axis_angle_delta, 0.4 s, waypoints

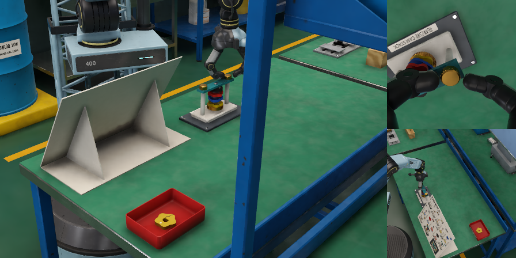R 432 367 977, 0 4 -100, 1 100 4, 29, tips 0 -28 157, 30 122 159, 0 25 160, -30 123 158. Base. Camera 1905 -309 1640, -83 31 -47, 34 94 2

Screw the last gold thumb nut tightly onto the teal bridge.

position: -0.2 0.2 -0.1; rotation: -0.02 -0.01 1.00 46.7; gripper: 2.9; thumb: 0.0 0.0 0.0; index: 0.0 0.2 -0.2; middle: 0.0 0.0 0.0; ring: 0.0 0.1 -0.1
base: 0.0 0.0 0.0
